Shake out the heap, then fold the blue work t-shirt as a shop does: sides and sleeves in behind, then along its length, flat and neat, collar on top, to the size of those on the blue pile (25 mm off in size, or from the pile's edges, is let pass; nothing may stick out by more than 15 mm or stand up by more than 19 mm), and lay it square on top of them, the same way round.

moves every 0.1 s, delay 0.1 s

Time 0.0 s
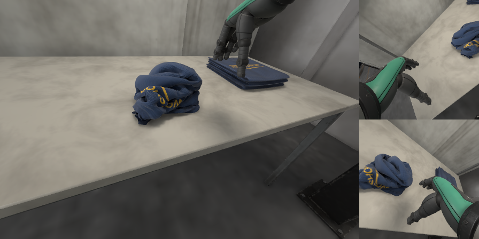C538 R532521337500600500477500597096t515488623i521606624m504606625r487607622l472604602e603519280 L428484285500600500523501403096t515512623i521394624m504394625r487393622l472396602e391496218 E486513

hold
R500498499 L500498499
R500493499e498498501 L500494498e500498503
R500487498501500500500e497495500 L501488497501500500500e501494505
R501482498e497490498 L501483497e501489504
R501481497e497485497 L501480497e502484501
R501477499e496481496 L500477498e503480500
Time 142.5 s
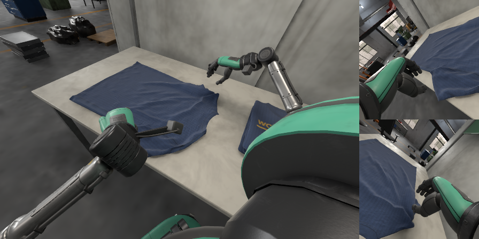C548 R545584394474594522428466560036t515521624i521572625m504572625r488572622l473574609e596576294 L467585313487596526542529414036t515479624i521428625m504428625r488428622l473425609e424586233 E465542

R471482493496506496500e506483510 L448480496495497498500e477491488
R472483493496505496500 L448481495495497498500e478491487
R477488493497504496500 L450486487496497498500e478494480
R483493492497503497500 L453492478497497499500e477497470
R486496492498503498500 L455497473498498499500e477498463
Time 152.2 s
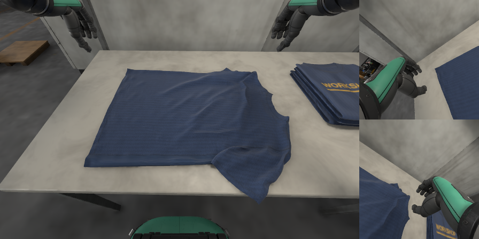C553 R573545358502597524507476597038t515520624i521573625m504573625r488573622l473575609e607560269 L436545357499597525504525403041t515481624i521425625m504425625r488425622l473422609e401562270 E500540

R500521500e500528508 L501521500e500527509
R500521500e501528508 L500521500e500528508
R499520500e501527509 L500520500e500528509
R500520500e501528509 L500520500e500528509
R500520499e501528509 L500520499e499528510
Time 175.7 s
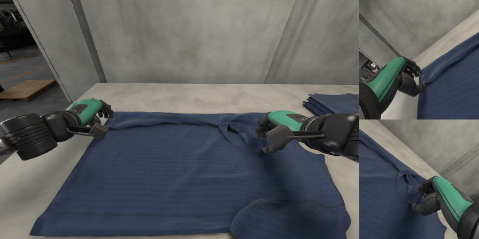C538 R559569317500597525501475597030t515524625i521569625m504569625r487569622l473572609e629539232 L442570339500586550499550414029t515476624i521431626m504431625r488430622l472429609e378546236 E500518

R500480500 L500482497
hold
hold
hold
hold
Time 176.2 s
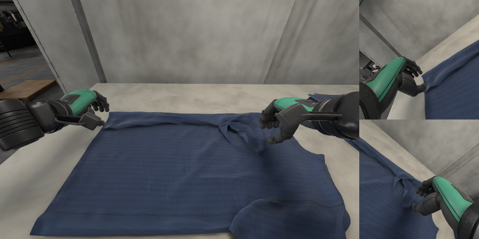C538 R559561317500597525501475597030t515524625i521569625m504569625r487569622l473572609e628538234 L442563338500586550499550414029t515475624i521431626m504431625r488430622l472429609e377544235 E500518

R500498499 L500498499
R500493499501500500500e500495499 L500492499e501495498
R500486499e499490498 L500485499e502491497
R500479499e498484497 L500478499e503486496
R500476498e497481497 L500476498501500500500e504484496
R500472499501500500500e497479498 L499472499e504482496
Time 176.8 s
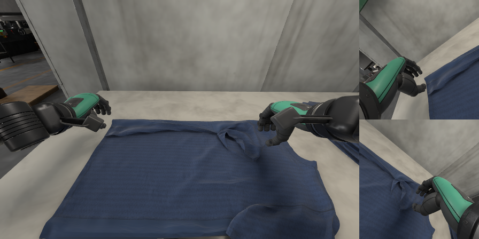C536 R559563320500597526501474597030t515524625i521569625m504569625r487569622l473572609e628542237 L442564341500586551499551414029t515475624i521431626m504431625r488430622l472429609e378549238 E500518

R500471500e497481499 L500472500e504484497
R500475500e497483499 L500475500e505484498
R500477500e497482498 L500477500e505483497
R501478499e497481497 L500478500e504482496
R500479499e497481497 L500479500e505483497
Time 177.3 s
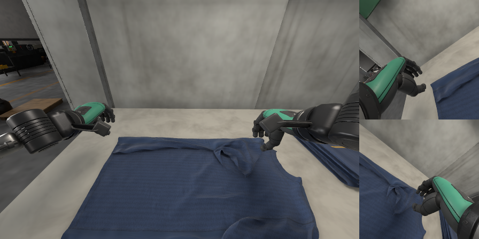C532 R558565328500596527501473596030t515524625i521569625m504569625r487569622l473572609e626548243 L442567348500586551499551414029t515475624i521431626m504431625r488430622l472429609e380555244 E500518

R500479500e497481498 L500479500e505483497
R500480500e497482498 L500479500e505483497
R500479500e496482498 L500478500e505483497
R500478500e496482498 L500479500e505483497
R500477500e496481499 L500478500e505483497
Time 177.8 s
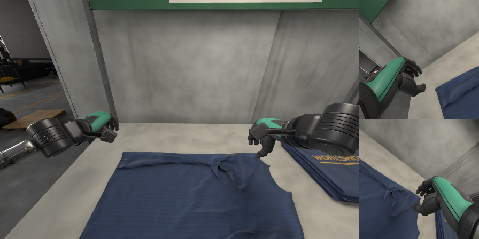C528 R558569335500596527501473596030t515524625i521569625m504569625r487569622l473572609e625553249 L442570355500586551499551414029t515475624i521431626m504431625r488430622l472429609e382561249 E500518

R500480500e497483498 L500480500e505484497
R500481500e496483498 L500481500e505485497
R500480500e496483499 L500480500e505484497
R500480500499500500500e496484499 L500481500e505485498
R500481500e496485499 L500481500e506486498
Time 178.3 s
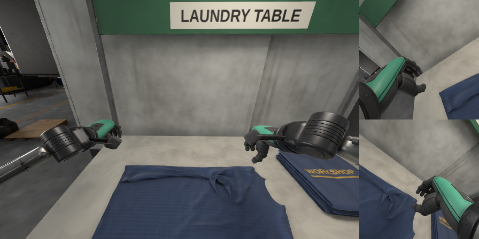C525 R558571341500596527501473596030t515524625i521569625m504569625r487569622l473572609e623558253 L441573361500586551499551414029t515475624i521431626m504431625r488430622l472429609e384566254 E500518

R500480500e495485499 L500480501499500500500e507487498
R500481501e495485498 L500481501e507487498
R500484501e496486497 L501484500e507488497
R500491500e496492498 L500491500e506494496
Re496499499 Le506502498
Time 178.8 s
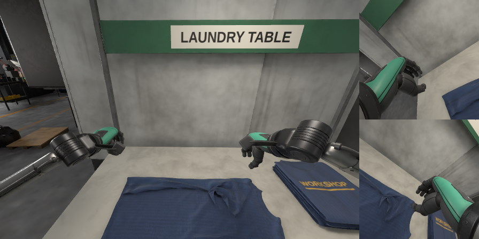C522 R558575346500597526501474597030t515524625i521569625m504569625r487569622l473572609e621563258 L442577367501587550499550413029t515475624i521431626m504431625r488430622l472429609e388572258 E500518

hold
hold
hold
R500498500500500500500
hold
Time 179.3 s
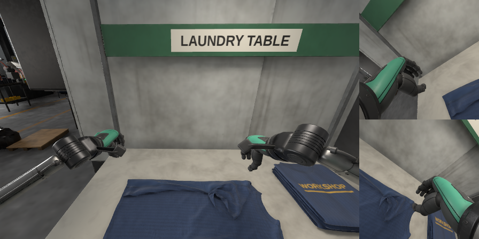C522 R558577346500597526501474597030t515524625i521569625m504569625r487569622l473572609e620564257 L441579367500587550499550413029t515475624i521431626m504431625r488430622l472429609e389574258 E500518

E500507
E500530
E500562
E500589
E500598
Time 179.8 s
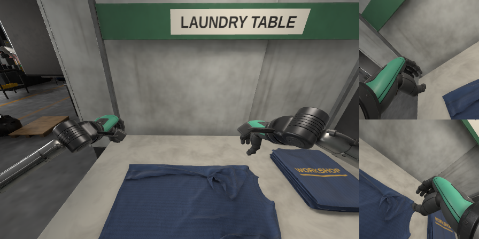C530 R558574347500597526501474597030t515524625i521569625m504569625r487569622l473572609e620561258 L441575368500587550499550413029t515475624i521431626m504431625r488430622l472429609e389571258 E500525

E500583
hold
hold
hold
hold
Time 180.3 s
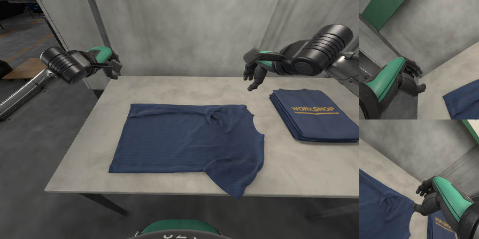C549 R558566350500597526501474597030t515524625i521569625m504569625r487569622l473572609e620554261 L442568371500587550499550413029t515475624i521431626m504431625r488430622l472429609e389564261 E500545

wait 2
L500500500
B497500500
B486501498
B470503497
B456504495
B452504495
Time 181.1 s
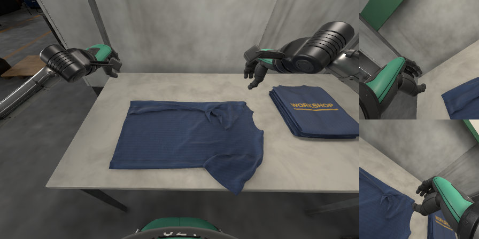C550 R558567350500597525501475597030t515524625i521569625m504569625r487569622l473572609e620554259 L442569370500587549499549413029t515475624i521431626m504431625r488430622l472429609e389563259 E500545

B458503495
B473503497
hold
hold
hold
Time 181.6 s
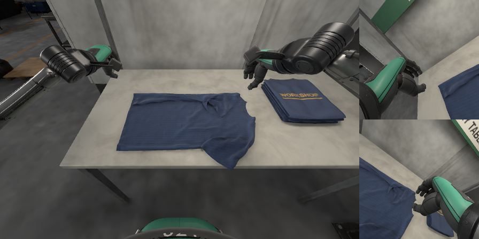C549 R558565351500596527501473596030t515524625i521569625m504569625r487569622l473572609e620554264 L442567371500586551499551414029t515475624i521431626m504431625r488430622l472429609e389564264 E500545

hold
hold
hold
hold
hold
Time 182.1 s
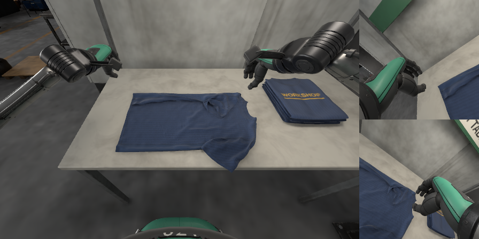C549 R558566350500597526501474597030t515524625i521569625m504569625r487569622l473572609e620554262 L442568371500586550499550414029t515475624i521431626m504431625r488430622l472429609e389564262 E500545

hold
hold
R499514486498500500500t500498500i500502500m500502500r500502500l500502500 L499513485495500500500t500502500i500498500m500497500r500498500l500498500
R499530474495500500500t500496500i500505500m500505500r500505500l500505500 L499528471490500500500t500506500i500494500m500493500r500494500l500494500
R499540467494500500500t500496500 L498538464488500500500m500494500l500494500
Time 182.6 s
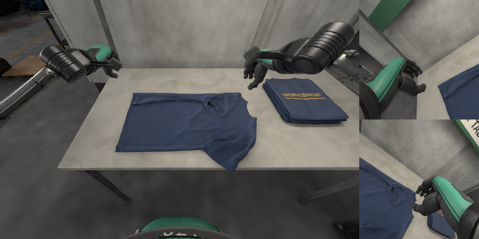C549 R558568349500597525501475597030t515524625i521569625m504569625r487570622l473572609e621554260 L441569369500588548499548412030t515476624i521430626m504431625r488430622l472428609e388563260 E500545

R499539467494499500500 L498537464488500500500
R498540467494499500500 L498537465487500500500
R498540468493500500500 L498537465487500500500
R499539468493500500500 L498538465487499500500
R499539468493500500500 L498538465487499501500
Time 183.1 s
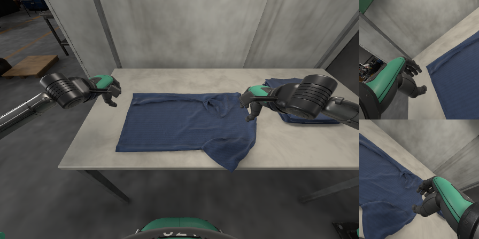C549 R558588332500599515500485599039t515520625i521574625m504574625r487574622l473576609e626551249 L441589351501596529499529404041t515481624i521425626m504425625r488424622l472422609e383561250 E500545

R499540467493499500500 L498538465487500501500
R499539468494499500500 L498537465487500500500
R499539468494500500500 L498538465486500500500
R499537470494500500500 L498535467487500500500
R498524480 L499523478492500500500
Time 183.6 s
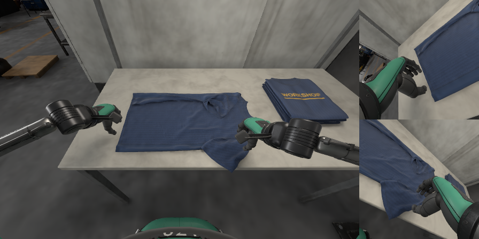C549 R557608316500600504500496600039t515520625i521574625m504574625r487574622l473576609e628548242 L440608333500600507500507400041t515481624i521425626m504425625r488424622l472422609e379558243 E500545

R500509492498500500500 L499509491
hold
L500500501
hold
R497505500 L502506500
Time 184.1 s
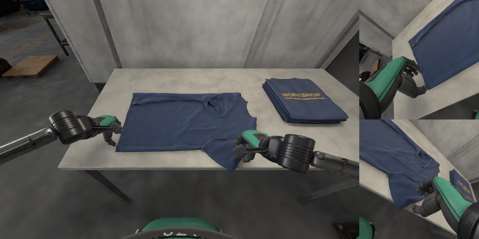C549 R557614311500600500500500600039t515520625i521574625m504574625r487574622l473576609e628548240 L439614327500600500500500400041t515481624i521425626m504425625r488424622l472422609e379557241 E500545

R492514499502500500500 L503516498501500500500
R487522498 L505525497502500500500e504510500
R486525499503500500500 L506527497
R489523499 L505524498502500500500
R494520499 L502519499
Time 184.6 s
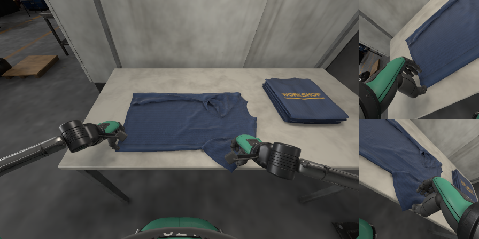C549 R553621310500600502500498600039t515520625i521574625m504574625r487574622l473576609e626557241 L441622326500600502500502400041t515481624i521425626m504425625r488424622l472422609e380561241 E500545

R498517500 L501515500
R500516500e498504501 L500513500
R500512500 L500510499
R500506500 L500505500
hold
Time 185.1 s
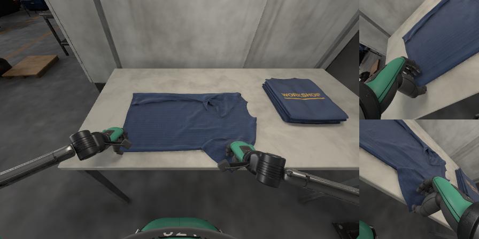C549 R552630310500600503500497600039t515520625i521574625m504574625r487574622l473576609e624562242 L442631326500600503500503400041t515481624i521425626m504425625r488424622l472422609e382565241 E500545

hold
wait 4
R500501500 L500501500
R500502500 L500502500
L500503499
R500502500 L500503500
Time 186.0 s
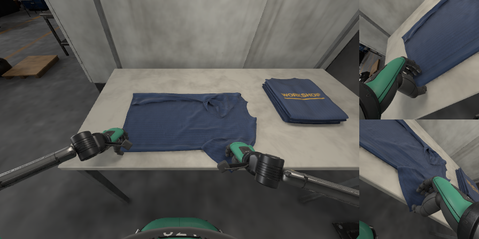C549 R551631310500600503500497600039t515520625i521574625m504574625r487574622l473576609e623562241 L442632326500600503500503400041t515481624i521425626m504425625r488424622l472422609e382566241 E500545

R500503500 L500503500
R500503500 L500503500
R500503500 L500503500
R500503500 L500503500
R500503500 L500503500
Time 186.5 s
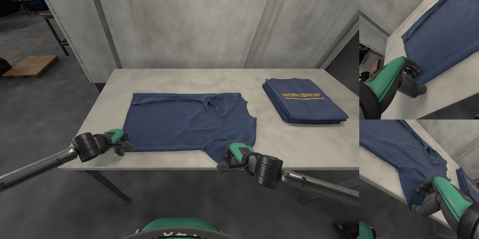C549 R551633310500600503500497600039t515520625i521574625m504574625r487574622l473576609e623563241 L442633327500600503500503400041t515481624i521425625m504425625r488424622l472422609e383566240 E500545

R500502500
R499502500
R499503500
Rm501500500
hold
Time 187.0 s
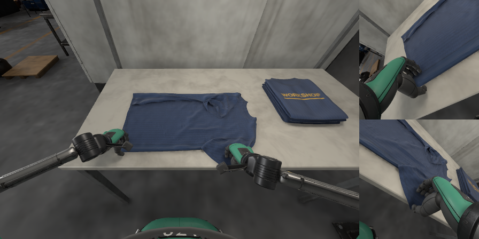C549 R551634311500600504500496600038t515520625i521574625m504574625r487574622l473576609e623564242 L442633327500600504500504400041t515481624i521425625m504425625r488424622l472422609e383566241 E500545

R500502500
Lm500499501
hold
Rt500506499i500496500m500496500r500494500l500494500 Lt500495500i500505500m500505500r500506500l500505500
R500502501t500506500 L500503501
R500502502i500496500m500496500r500494500l500495500 L500503503i500505500m500505500r500506500
R500503503t500504500i500496500m500496500r500494500l500495500 L500502503t500496500i500505500m500505500r500506500l500505500
R500502503t500505500i500496500m500496500r500494500l500495500 L500502503t500496500i500505500m500505500r500506500l500505500
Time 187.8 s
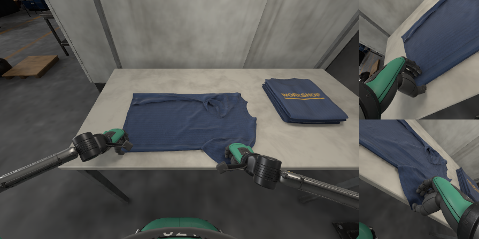C549 R551634311500600504500496600031t515524625i521571625m504570625r487568622l473571609e623564242 L442633327500600504500504400034t515478624i521430625m504430625r488430622l472427609e383567241 E500545

R500502504t500501499i500496500m500496500r500494499l500495500 L500502503t500496500i500505500m500505500r500506500l500505500
Ri500496500m500496500r500494499l500496500 L500503504t500496500i500506500m500505500r500506500l500505500
R501502504i500496500m500496500r500494500l500496500 L500503503t500495500i500505500m500505500r500506500l500506500
R501502504t501501500i500496500m500496500l500496500 L500503503t500495500i500505500m500505500r500506500l500506500
R500502504i500496500m500496500r500495500l500496500 L500503503t500495500i500506500m500505500r500506500l501506500
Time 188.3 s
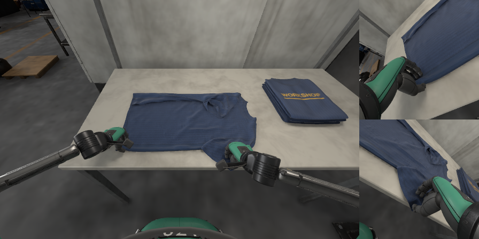C549 R551633312500600503500497600027t514522624i521565625m504564625r487559621l472564609e622564242 L442633329500600504500504400021t515473625i521437626m504438625r488440622l472435609e383568242 E500545

R500502504i500496500m500496500r500494500l500496500 L500503503t500495500i500506500m500505500r500506499l501506500
R501502504i500495500m500496500l500496500 L500503503t500495500i500506500m500505500r500506499l500506500
R501502504i500495500m500496500r500495500l500496500 L500503503t500495500i500506500m500505500r500506500l500506500
R501502504i500495500m500496500r500495500l500496500 L500503503t500494500i500506500m500505500l500506500
R500502504i500495500m500496501l500496500 Lt500493499i500507499m500505500r500504500l500506500
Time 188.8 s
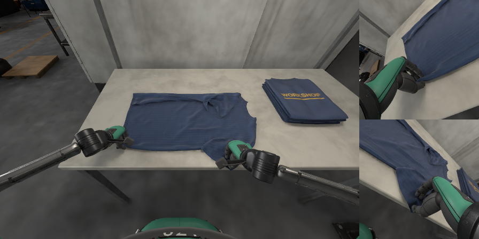C549 R551633314500600503500497600024t515519625i521558625m504558625r487551622l472557609e622565243 L442633331500600504500504400007t515467625i521445626m504445625r488449622l472445610e384568243 E500545

Ri500495500m500496500l500495500 Lt500492499i500506498m500505500
Ri500495500m500495500l500495500 Lt500496499m500505500
Ri500494500m500495500l500496500 Lt501489497i500506498m500502499
Ri500494499m500495500 Lt502474491i499513495m501505497
R500502501t501508499i500498499m500500499 Lt505462482i498520491m501508495
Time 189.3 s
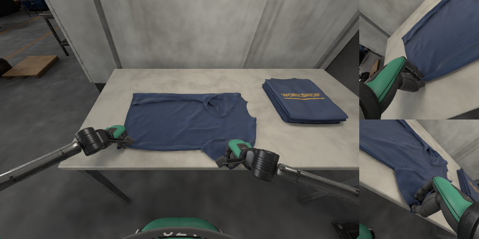C549 R551633314500600503500497600017t515520625i521551626m504551626r487547622l472550609e622565243 L442633331500600504500504400001t515466626i521450626m504450626r488453622l472451610e384569243 E500545

Rt502523496i499492497m500497498 Lt505458478i496522489m501510494
Rt504536489i498486494m500493496 Lt505458478m501511494
Rt504538484i498482491m501490495
Rt504535484i497480489m501490495
Ri497481490
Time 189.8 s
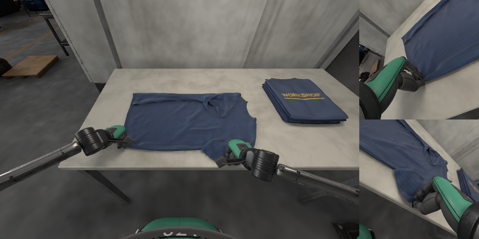C549 R551633315500600503500497600000t515532623i521546624m505547624r487547622l472549609e622565243 L442633331500600504500503400000t515465625i522451625m508450625r488453622l472451610e384569243 E500545

Rm499489495
Rt504535483
hold
Rt504536483
R500499501i497479489
R500496501 L500500500
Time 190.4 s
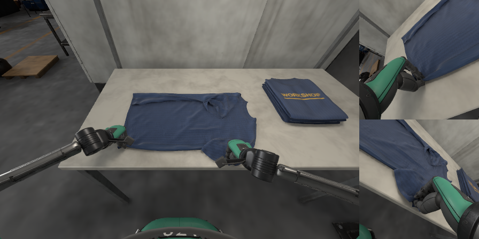C549 R551633315500600503500497600000t516534623i521548625m503545624r487547622l472549609e622565243 L442633331500600504500504400000t516465625i522451625m508450625r488453622l472451610e384569243 E500545

R500493502 L500498501
R500490502 L500495501
R500489502 L500493501
R501489501 L499492501
R501491500 L500494501
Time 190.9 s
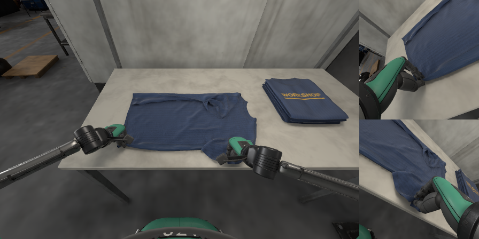C549 R551629315500600503500497600000t516535624i521549625m503544624r487547622l472549609e622564243 L442631331500600503500503400000t516465625i522451625m508450625r488453622l472451610e384568243 E500545

R500495500
L500499500
hold
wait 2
R500493501 L500496501
R500486503 L500493502
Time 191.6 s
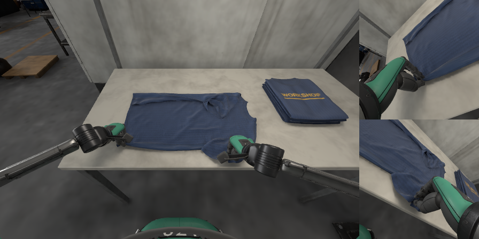C549 R551628315500600503500497600000t516535624i521549625m503544624r487547622l472549609e623563243 L442630331500600503500503400000t516465625i522451625m508450625r488453622l472451610e384567243 E500545

R500481506 L500491503499500500500
R500482508499500500500 L500492504498500500500
R500483511498500500500 L500492506498500500500
R501483514498500500500 L500492508498500500500
R501484516498500500500 L500493509497500500500
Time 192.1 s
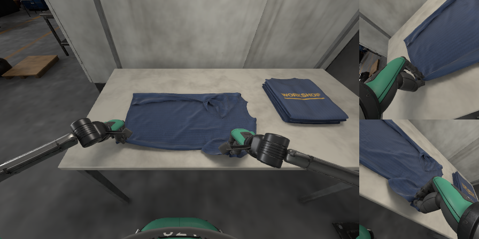C549 R551620318500600502500498600000t516535624i521549625m503544624r487547622l472549609e623561246 L442626333500600501500501400000t516465625i522451625m508450625r488453622l472451610e384567245 E500545

R500485518497500500500 L500493510497500500500
R500486521497500501500 L499494511496500500500
R500487524497500500500 L500494513496500500500
R501489526497500500500 L499495514496500500500
R501491527497500500500 L500495515496500500500
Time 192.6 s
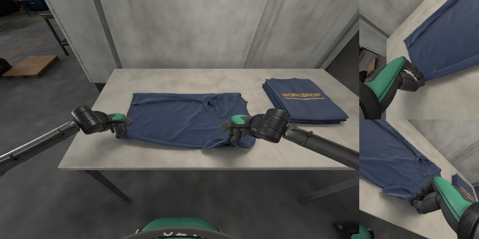C549 R552613328500600498500502600000t516535624i521549625m503544624r487547622l472549609e620563252 L442623338500600495500495400000t516465625i522451625m508450625r488453622l472451610e386569250 E500545

R501492528497500500500 L499496515495500501500
R501493528496500500500 L500496516495500500500
R500494529496500500500 L500497516495500500500
R500496530496500500500e485503523 L500498517495500500500
R500498531496500500500e484502524 L500500517495500500500
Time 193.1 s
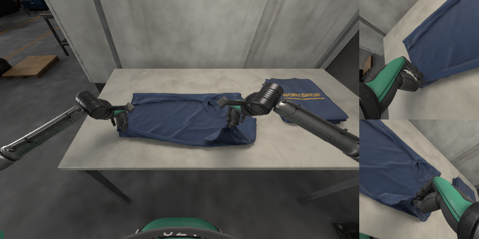C549 R552609341500600491500509600000t516535624i521549625m503544624r487547622l472549609e614567262 L441621346500599487500487401000t516465625i522451625m508450625r488453622l472451610e391571257 E500545

R501500531496500500500 L500500517495500500500
R500502530497500500500 L500501516495500500500
R500503529497500500500 L499501516496500501500
R500505528497500500500 L499503516496500501500
R501506527497500500500 L499503515496500500500
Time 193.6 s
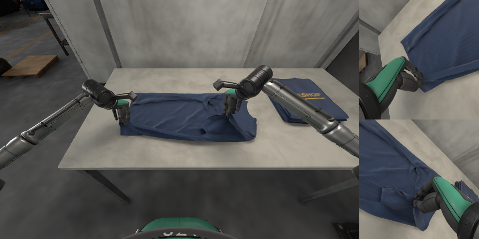C549 R552609356500599484499516599000t516535624i521549625m503544624r487547622l472549609e605568273 L441621353500598478500478402000t516465625i522451625m508450625r488453622l472451610e398572266 E500545

R501508526497500500500 L500504514496500500500
R501509524497500500500 L500504513496499500500
R500511522498500500500 L500505512496499500500
R500512519498500500500 L499505511497500500500
R500513517 L500506509497500500500
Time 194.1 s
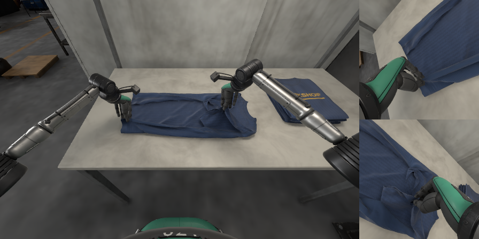C549 R552613369499597478499522597000t516535624i521549625m503544624r487547622l472549609e595568282 L441623360500596471501471404000t516465625i522451625m508450625r488453622l472451610e404572273 E500545

R501514515498500499500 L500507508498500500500
R501515512 L500507506498500500500
R500515510499500500500 L500507505
R500516506 L500508504
R500515504 L500507502
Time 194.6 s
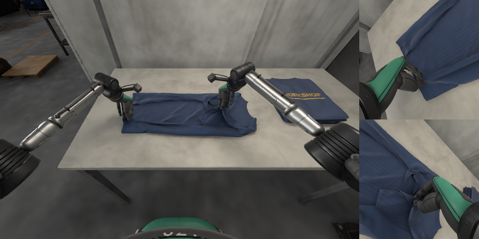C549 R552620376500597474499526597000t516535624i521549625m503544624r487547622l472549609e587568287 L441626364500594466500466406000t516465625i522451625m508449625r488453622l472451610e409572278 E500545

R500511501 L500505501499500500500
L500502500
R500500500
hold
hold
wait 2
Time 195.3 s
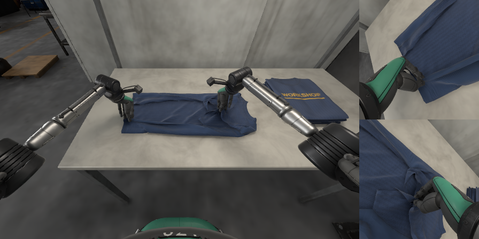C549 R552625377500597475499525597000t516535624i521549625m503544624r487547622l472549609e585569287 L441629364500594466500466406000t516465625i522451625m508449625r488453622l472451610e410572278 E500545

R500499504501500500500 L500499501
R501498508503500500500 L499499503
R501497511504500500500 L499499504
R501497511504500499500 L499499504
R500497511504500499500 L500499504
R501498511504501500500 L500500504
